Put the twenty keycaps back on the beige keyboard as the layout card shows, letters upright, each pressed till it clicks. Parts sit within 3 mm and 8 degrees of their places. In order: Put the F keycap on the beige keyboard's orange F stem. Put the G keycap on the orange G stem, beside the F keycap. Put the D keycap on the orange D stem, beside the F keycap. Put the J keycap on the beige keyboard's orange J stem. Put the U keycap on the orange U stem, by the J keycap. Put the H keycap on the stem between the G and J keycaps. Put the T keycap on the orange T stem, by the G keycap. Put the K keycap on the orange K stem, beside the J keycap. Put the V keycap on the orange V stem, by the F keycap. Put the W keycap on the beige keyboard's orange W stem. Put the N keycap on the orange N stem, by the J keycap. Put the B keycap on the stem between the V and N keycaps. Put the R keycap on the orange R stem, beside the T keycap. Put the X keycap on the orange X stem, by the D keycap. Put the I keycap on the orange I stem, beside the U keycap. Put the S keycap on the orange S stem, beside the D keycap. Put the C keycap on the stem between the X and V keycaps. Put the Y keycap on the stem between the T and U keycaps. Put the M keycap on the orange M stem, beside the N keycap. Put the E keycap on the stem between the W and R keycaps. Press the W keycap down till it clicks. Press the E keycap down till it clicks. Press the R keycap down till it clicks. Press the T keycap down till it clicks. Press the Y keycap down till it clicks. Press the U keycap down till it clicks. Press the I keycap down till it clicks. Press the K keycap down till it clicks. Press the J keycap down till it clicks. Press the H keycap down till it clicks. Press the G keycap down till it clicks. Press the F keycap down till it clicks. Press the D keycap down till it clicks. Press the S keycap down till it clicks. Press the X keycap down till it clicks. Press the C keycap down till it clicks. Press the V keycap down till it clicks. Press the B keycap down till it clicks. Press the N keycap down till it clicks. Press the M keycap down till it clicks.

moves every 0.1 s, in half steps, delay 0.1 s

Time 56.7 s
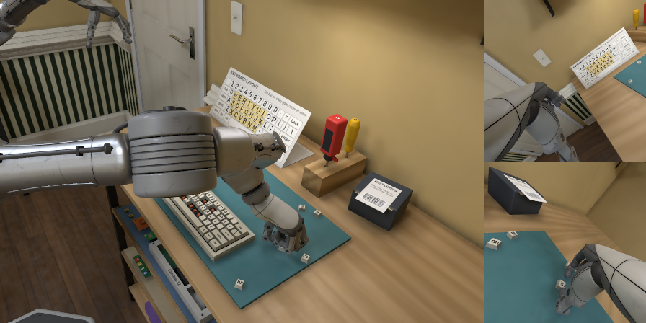C536 R527666394505600498588495453009t517533622i518569624m507547580r489544571e476566340 L397597536500600500420500440104t509510633i525388635m507387635r489387631e304593543

R499504498t501505500i500495500
Rt501505500i500495500
Rt500501500i500499500
Ri500499499m500500499r500500499
R499498498
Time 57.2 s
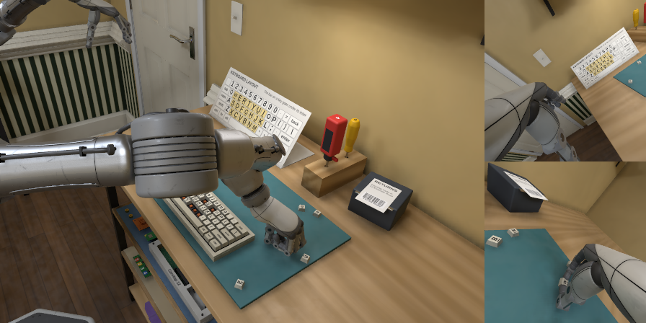C536 R527667394505600498588495453003t517537623i518565624m507547580r489544571e477567341 L397597536500600500420500440104t509510633i525388635m507387635r489387631e304593543

R499486498r500500498
R497470499m500500499
R485456510500504500500
R467454526500508500500
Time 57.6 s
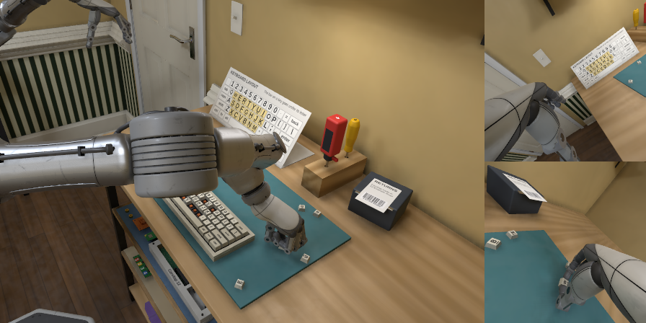C536 R527665394505600497588495453003t517536622i518565624m507547579r489544570e476566340 L397597536500600500420500440104t509510633i525388635m507387635r489387631e304593543

R440468551500514500500
R414488570498520501500
R402494580498524501500e505500597
R399494584500524500500e501500602
